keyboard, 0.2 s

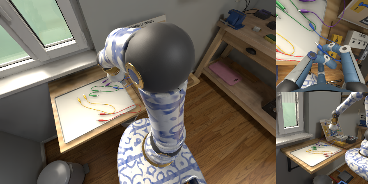R -101 548 444, 7 93 36, 96 -16 23, 18, tips 0 28 102, 10 3 138, -11 2 140. Base. Camera 1539, 0 84 55, 100 0 0

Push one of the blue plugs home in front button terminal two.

> d42 r7 s2 i4 q5 l13 x15
